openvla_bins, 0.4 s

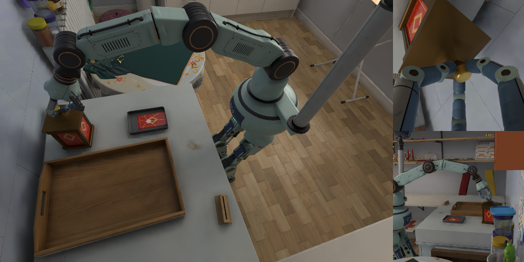R -471 -76 692, -55 54 64, -79 -9 -60, 17, tips 0 -12 145, 15 11 146, -16 11 146. Base. Camera 775, 7 -53 -85

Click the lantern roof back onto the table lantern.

128 126 125 128 128 128 5 128 125 130 133 129 132 123 130 131 128 128 128
